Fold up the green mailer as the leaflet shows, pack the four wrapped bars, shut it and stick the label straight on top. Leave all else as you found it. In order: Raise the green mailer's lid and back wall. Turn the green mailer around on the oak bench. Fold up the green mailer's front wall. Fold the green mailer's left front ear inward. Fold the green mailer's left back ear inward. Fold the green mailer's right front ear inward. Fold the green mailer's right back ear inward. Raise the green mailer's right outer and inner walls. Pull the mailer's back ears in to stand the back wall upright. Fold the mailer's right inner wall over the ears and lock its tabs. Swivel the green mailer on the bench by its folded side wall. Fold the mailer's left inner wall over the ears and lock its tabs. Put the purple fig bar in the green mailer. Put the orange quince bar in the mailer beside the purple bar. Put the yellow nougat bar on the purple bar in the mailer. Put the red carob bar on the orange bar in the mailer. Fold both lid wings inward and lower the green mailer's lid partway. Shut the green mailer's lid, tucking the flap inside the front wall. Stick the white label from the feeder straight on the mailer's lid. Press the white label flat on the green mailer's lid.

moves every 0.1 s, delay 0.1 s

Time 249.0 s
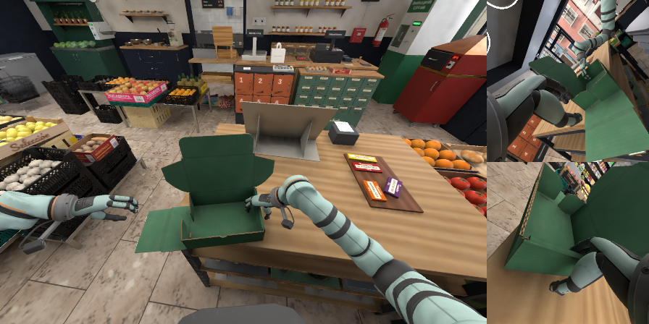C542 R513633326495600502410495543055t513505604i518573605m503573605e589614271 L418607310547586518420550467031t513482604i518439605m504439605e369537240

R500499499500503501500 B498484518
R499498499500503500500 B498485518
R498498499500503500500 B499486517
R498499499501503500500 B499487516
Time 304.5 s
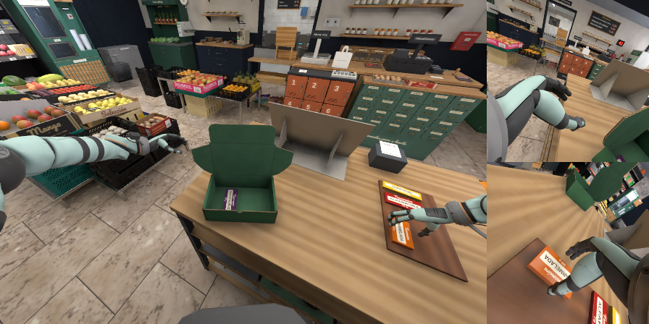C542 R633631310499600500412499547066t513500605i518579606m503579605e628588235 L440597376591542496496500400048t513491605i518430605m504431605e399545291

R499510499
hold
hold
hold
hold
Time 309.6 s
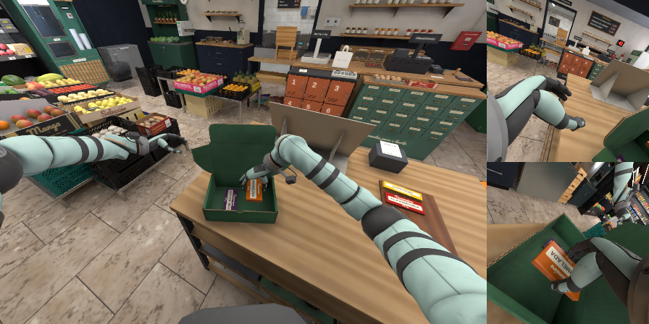C542 R510617340500600500400500505049t513507604i518569605m503569605e585593294 L440597376591542496496500400048t513491605i518430605m504431605e399545290

hold
hold
R501499499
hold
R501498499
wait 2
R500516499e494511494
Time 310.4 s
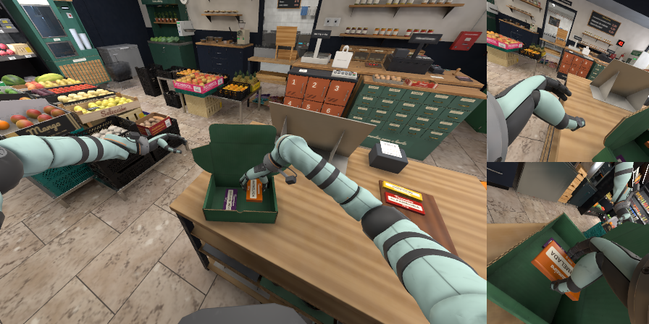C542 R510617340500600500400500505049t513507604i518569605m503569605e585593294 L440597376591542496496500400048t513491605i518430605m504431605e399545290

R501533499e491520489
R501537499
R501533499
R500524499
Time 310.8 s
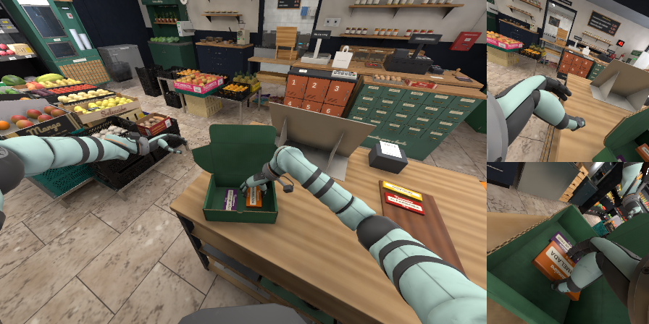C542 R510627340500600500400500505049t513507604i518569605m503569605e582599290 L440597376591542496496500400048t513491605i518430605m504431605e399545290

R500514498
R500506498
hold
hold
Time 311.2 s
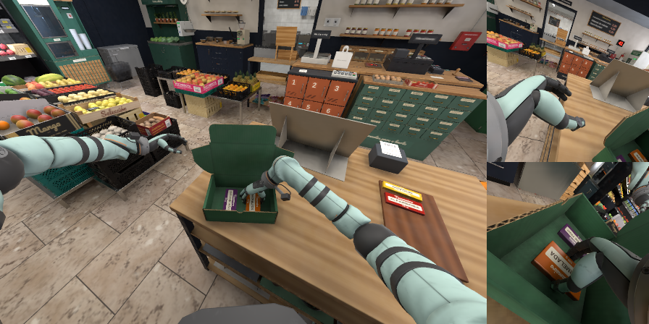C542 R510637340500600500400500505049t513507604i518569605m503569605e581603288 L440597376591542496496500400048t513491605i518430605m504431605e399545290

hold
R501499499t500513499i500492499m500495499
Rt500501500i500500501m500499500
Rt500499500i500501500m500501500
Rt500499500i500501500m500502500
Rt500498500i500502500m500502500
Rt500498500i500503500m500503500
Rt500495500i500506500m500507500
Rt500497500i500506500m500508500
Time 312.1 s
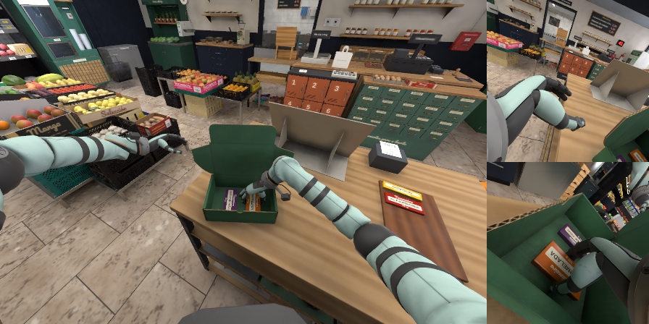C542 R510637340500600500400500505055t513504604i518572605m503572605e581603288 L440597376591542496496500400048t513491605i518430605m504431605e399545290

Ri500504500m500507500
Ri500501500m500505500
R500490499t500501500
R500474499i500499500
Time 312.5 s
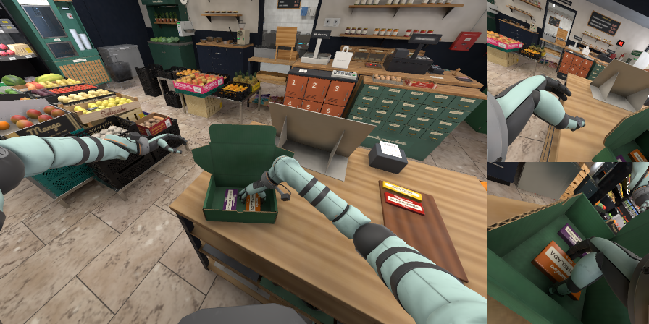C542 R510637340500600500400500505064t513501604i518577605m503579605e581603288 L440597376591542496496500400048t513491605i518430605m504431605e399545290

R501458499m500498500
R501446499m500497500
R510449497499501500500m500497500
R527464495499504500500e523485500
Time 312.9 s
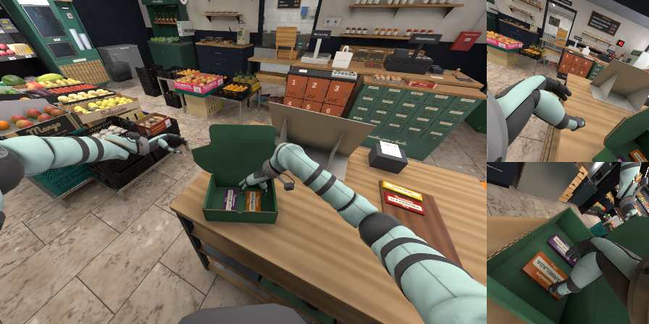C542 R510620340500600501400500505063t513502604i518577605m503579605e584595293 L440597376591542496496500400048t513491605i518430605m504431605e399545290

R544479493500507500500e533493487
R555490491500509500500m500499500e541496477
R561495490499510500500e543496470
R562497490499510500500e541495467
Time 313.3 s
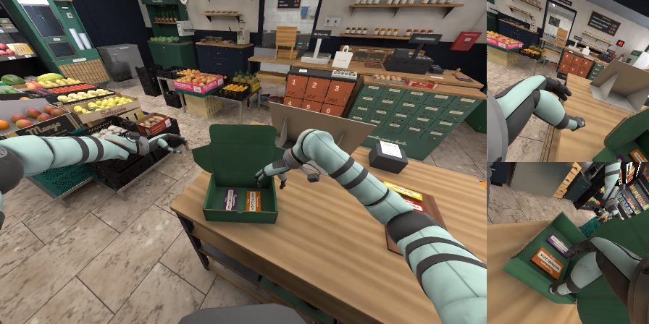C542 R527610338500600501401500515062t513502604i518577605m503577605e599590288 L440597376591542496496500400048t513491605i518430605m504431605e399545290

R561498491499511500500e537493466
R561499494499512500500e533492466
R561499498499516499500e528492467
R561500503500523499500
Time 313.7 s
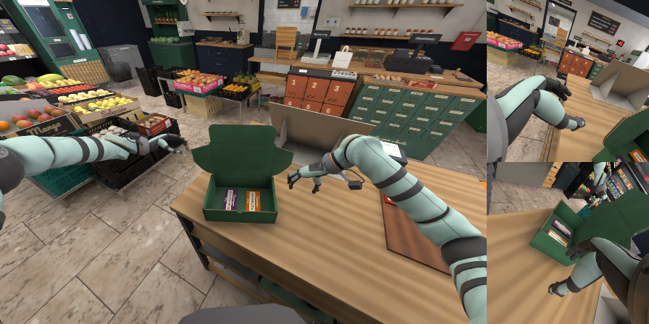C542 R550609335499600500404499529062t513502604i518577605m503577605e616587272 L440597376591542496496500400048t513491605i518430605m504431605e399545290

R561501507500528500500
R561501510500530500500
R561501511500530499500e511493479
R561501511500530499500e508495483
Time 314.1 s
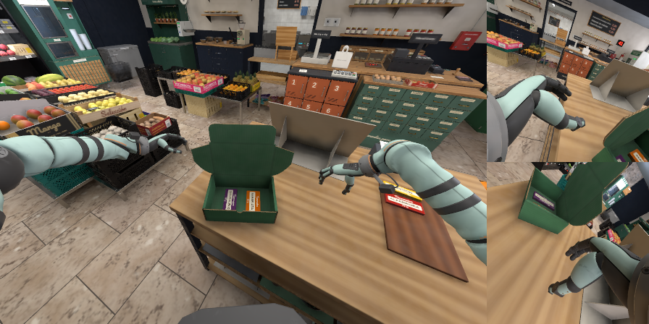C542 R580609338499600500424499565062t513502604i518577605m503577605e625583259 L440597376591542496496500400048t513491605i518430605m504431605e399545290

R561501510500530499500e507495486
R561501510500530499500e506493490
R561501511500530499500e504494495
R562501510500530498500e502495499
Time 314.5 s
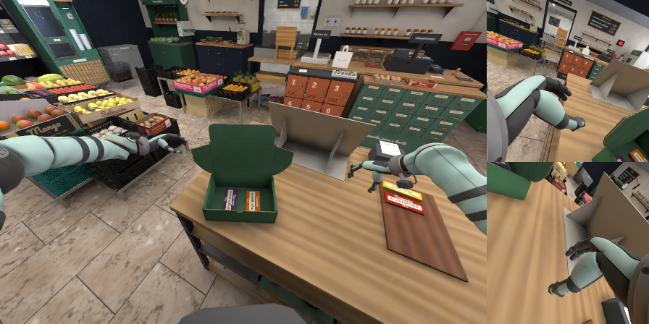C542 R606610343499600500460500592062t513502604i518577605m503577605e628580252 L440597376591542496496500400048t513491605i518430605m504431605e399545290

R561501510500530498500
R561500510501530499500
R561501510501530499500
R561501510500530498500
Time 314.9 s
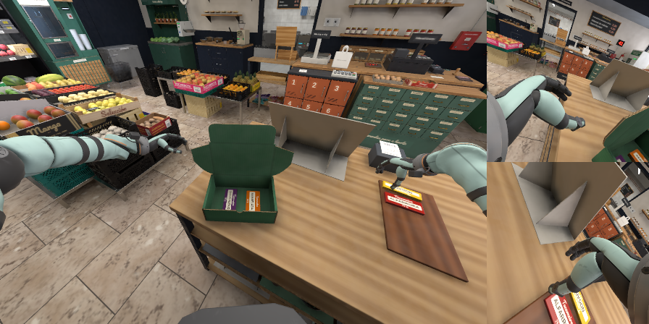C542 R633611348498600500504500600062t513502604i518577605m503577605e629578253 L440597376591542496496500400048t513491605i518430605m504431605e399545290

R558502510500530498500
R553505509500529498500
R541515506500523498500
R524529502
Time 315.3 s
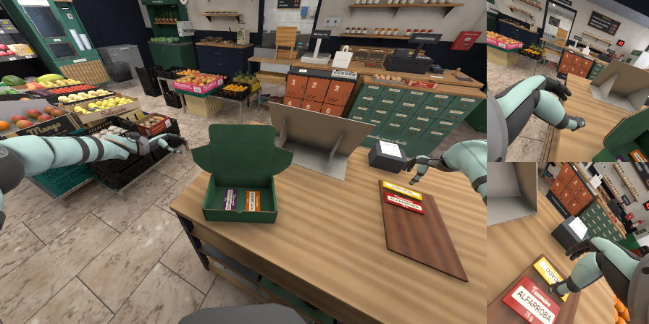C542 R658612353498600500546501589062t513502604i518577605m503577605e626575263 L440597376591542496496500400048t513491605i518430605m504431605e399545290

R511529500501503498500
R503515498
hold
hold
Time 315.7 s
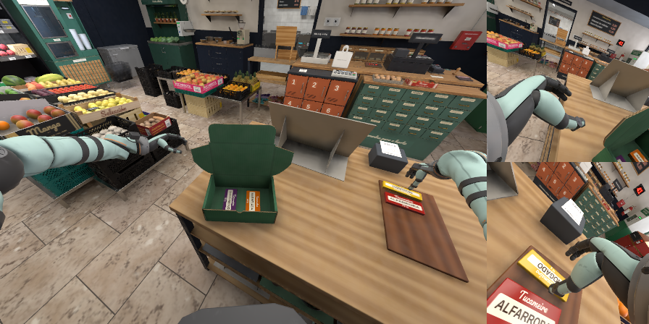C542 R665623354499600500555500584062t513502604i518577605m503577605e623578267 L440597376591542496496500400048t513491605i518430605m504431605e399545290

hold
hold
hold
hold
hold
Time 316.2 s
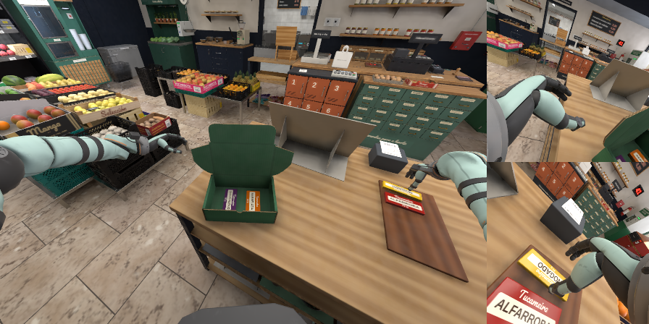C542 R665623354500600500555500584062t513502604i518577605m503577605e623579267 L440597376591542496496500400048t513491605i518430605m504431605e399545290

R498512497t500505500i500495500m500495500
R497526496
R498527497t500505500m500495500
R499520499t500504500i500498500m500499500
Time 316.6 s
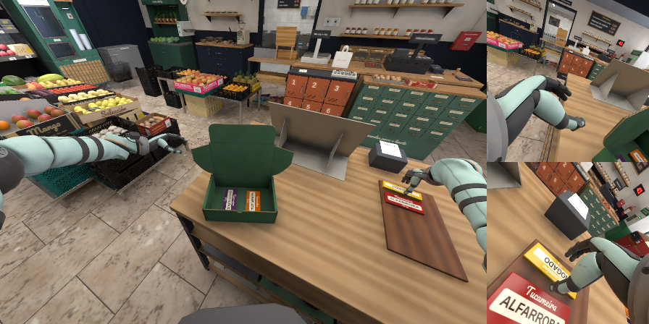C542 R665631354500600500555500584054t513506604i518572605m503573605e622581267 L440597376591542496496500400048t513491605i518430605m504431605e399545290

R499509499t500512500i500493500m500496500
R498501499t500504500i500497500m500498500
Rt500498500i500501500m500499500
R499498498i500503500m500501500
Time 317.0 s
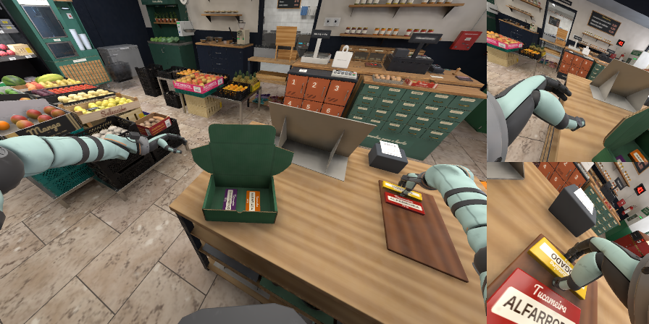C542 R664635354500600500555500584043t513513605i518568605m503570605e620583268 L440597376591542496496500400048t513491605i518430605m504431605e399545290

hold
hold
Rt500505500i500495500m500495500
hold
Rm500495500
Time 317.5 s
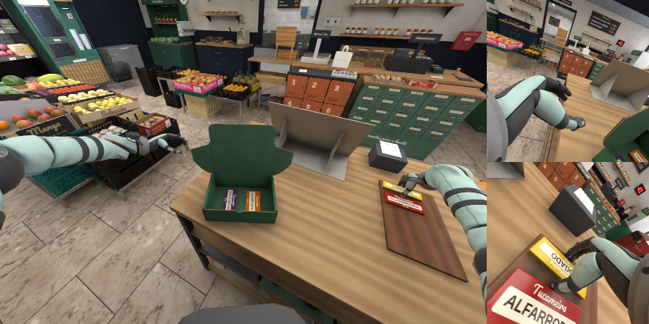C542 R665635354500600500555500584049t513508605i518570605m503570605e620583268 L440597376591542496496500400048t513491605i518430605m504431605e399545290

Rt500505500i500495500m500495500
Rt500504500i500495500m500495500
Rt500504500i500495500m500495500
Ri500498500m500499500
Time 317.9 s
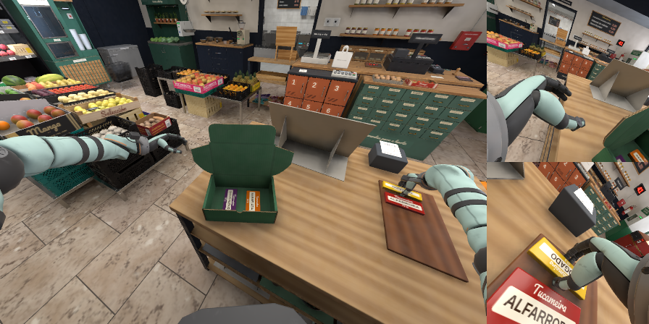C542 R665635354500600500555500584038t513513605i518564606m503564605e620583268 L440597376591542496496500400048t513491605i518430605m504431605e399545290

Rt501513498i500492499m500497499
Rt502523495i499487497m500494498
Rt502525493i499485496m500493498
R499490499t502526493i499483496m500490498
R499477499i500483495
R499463499i500482495m500490497
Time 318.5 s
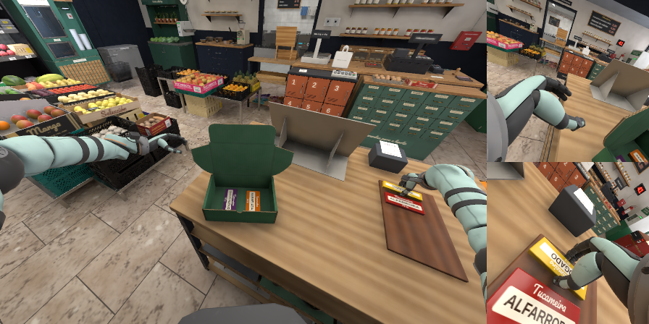C542 R665634354500600500555500584034t513516604i517562605m503563605e621583267 L440597376591542496496500400048t513491605i518430605m504431605e399545290

R498451498
R491450497500497500500
R479458495500491500500
R464472492500483500500
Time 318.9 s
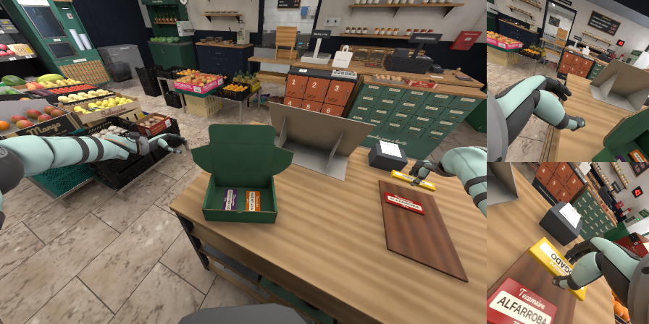C542 R664618354500600501554499584034t513515605i518562605m503562605e625577264 L440597376591542496496500400048t513491605i518430605m504431605e399545290

R449486489499475501500
R440495487499470501500
R437498487500469501500
R437499487500469501500
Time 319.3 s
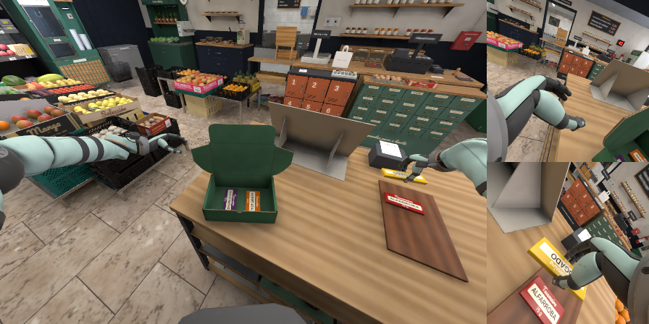C542 R643609350501600500522499598034t513515605i518562605m503562605e629576254 L440597376591542496496500400048t513491605i518430605m504431605e399545290

R436499487499469501500
R436499487499469502500e496510501
R436499487499469502500e494512506
R437499487499469501500
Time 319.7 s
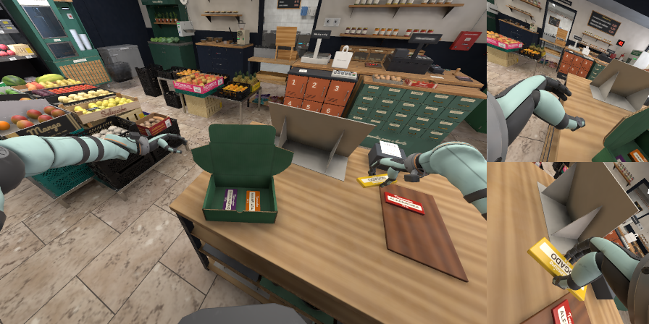C542 R616609344501600500476500597034t513515605i518562605m503562605e629579251 L440597376591542496496500400048t513491605i518430605m504431605e399545290

R437499487500469501500
R436498488500469502500
R436498488499469501500
R437499488499469501500t501526493i500484496e484511528
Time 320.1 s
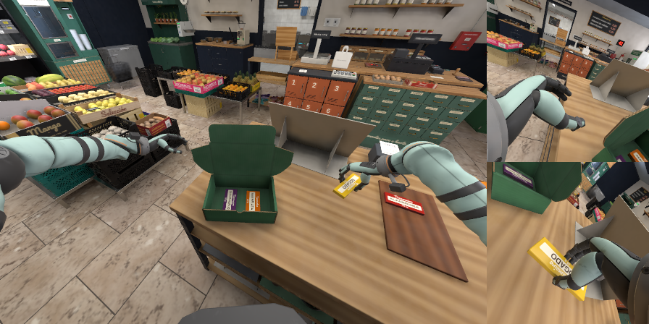C542 R588609339501600500435500576034t513515605i518562605m503562605e627582256 L440597376591542496496500400048t513491605i518430605m504431605e399545290

R436499488500468501500e480513531
R436498491500472501500e476511535
R436498495500479501500e472510537
R435498499500485501500e468509537
